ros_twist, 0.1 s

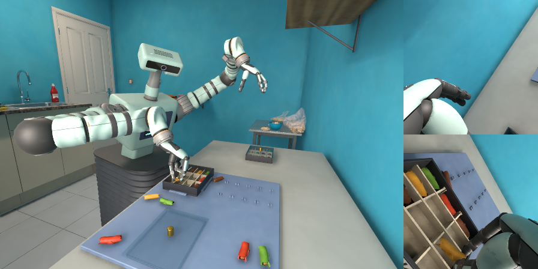R 489 -231 51, 4 -20 -98, 97 24 0, 2, tips 14 28 105, 14 50 106, 6 37 57. L 561 159 318, 0 0 -100, -100 0 0, 81, tips 13 10 103, 18 -89 104, 3 -90 105. Camera 868 -657 329, -55 80 -24, 82 57 2

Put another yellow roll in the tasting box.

right_twist: {linear: {x: -0.004, y: 0.010, z: -0.019}, angular: {x: 0.03, y: 0.00, z: 0.00}}
right_gripper: {position: 0.000}
right_thumb: {thumb_x: -0.004, thumb_y: -0.024, thumb_z: 0.007}
right_index: {index_x: -0.004, index_y: 0.021, index_z: 0.009}
right_middle: {middle_x: 0.000, middle_y: 0.000, middle_z: 0.000}
left_twist: {linear: {x: 0.000, y: 0.000, z: 0.000}, angular: {x: 0.00, y: 0.00, z: 0.00}}
left_gripper: {position: 0.081}
left_thumb: {thumb_x: 0.000, thumb_y: 0.000, thumb_z: 0.000}
left_index: {index_x: 0.000, index_y: 0.000, index_z: 0.000}
left_middle: {middle_x: 0.000, middle_y: 0.000, middle_z: 0.000}
